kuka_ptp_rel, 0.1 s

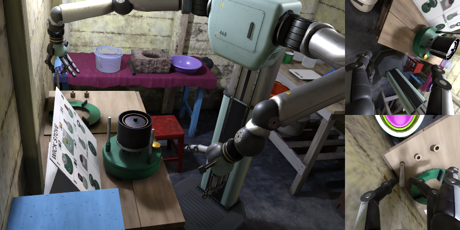R joints 82 48 -139 22 -55 46 -46, 517 -708 156, 1 0 -100, -61 80 0, 26, tips 0 -23 145, 23 96 135, 0 21 147, -23 95 135. L joints 100 55 -124 92 -44 32 -141, 543 247 224, -4 -55 -84, -7 -83 55, 126, tips 0 76 145, 23 -74 146, 0 -74 147, -23 -74 146. Torso joints 833. Base. Camera 1170 642 846, -65 -56 -52, -71 69 14

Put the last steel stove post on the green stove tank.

R: PTP_REL {A1 0.02, A2 0.02, A3 0.04, A4 0.04, A5 -0.03, A6 -0.05, A7 -0.03}
R: GRIP(21.4)
R: SET_thumb({thumb_x 0.0, thumb_y 2.6, thumb_z 0.0})
R: SET_index({index_x 0.0, index_y 1.5, index_z -1.2})
R: SET_middle({middle_x 0.0, middle_y -2.6, middle_z 0.0})
R: SET_ring({ring_x 0.0, ring_y 1.5, ring_z -1.2})
